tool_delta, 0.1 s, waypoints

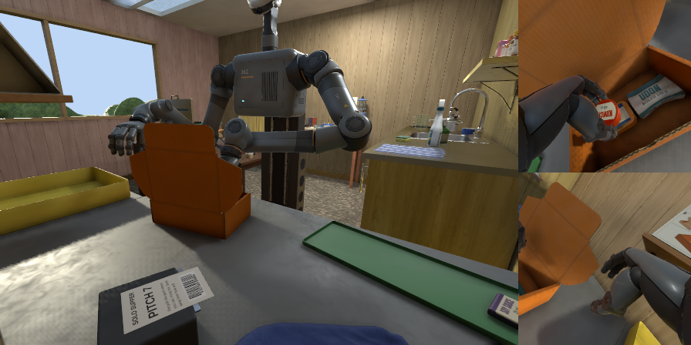R -389 147 710, 3 87 -50, 5 -50 -86, 60, tips 17 9 123, 27 85 124, 6 86 125, -16 85 121. L -132 273 655, -6 100 3, 39 0 92, 52, tips 17 -13 123, 27 -81 124, 6 -82 124, -15 -76 121. Base. Camera 339, 0 27 96, 100 -1 0

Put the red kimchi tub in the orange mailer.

R500500500500500500501t499500500i500500500m500500500r500501500 L499499519500500500485t501490499i499506500m500504499r499499500 B500500500
